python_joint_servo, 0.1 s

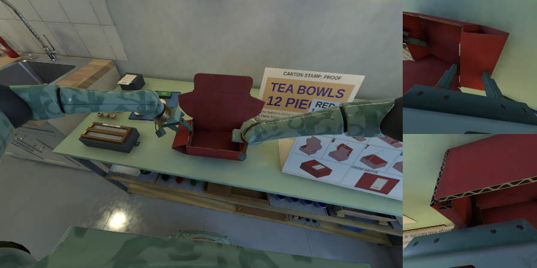R joints 97 27 -124 101 64 -66 116, 540 -142 25, 48 -2 -88, 3 100 -1, 9. L joints 94 43 -108 98 103 -46 59, 530 126 83, 21 -47 -86, 14 88 -45, 59. Torso joints 311. Base. Head 6 52. Camera 150 8 540, 62 6 -78, 10 -100 0
right.servo_j([1.700, 0.475, -2.169, 1.769, 1.124, -1.145, 2.031])
right.gripper.move(0.009)
left.servo_j([1.646, 0.748, -1.892, 1.718, 1.796, -0.796, 1.036])
left.gripper.move(0.059)
torso.move(0.311)
base.move(0.000, 0.000, 0.000)
head.move(0.100, 0.901)

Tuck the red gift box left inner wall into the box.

right.servo_j([1.684, 0.471, -2.171, 1.759, 1.098, -1.138, 2.040])
right.gripper.move(0.007)
left.servo_j([1.671, 0.679, -1.918, 1.721, 1.722, -0.811, 1.168])
left.gripper.move(0.055)
torso.move(0.310)
head.move(0.098, 0.901)
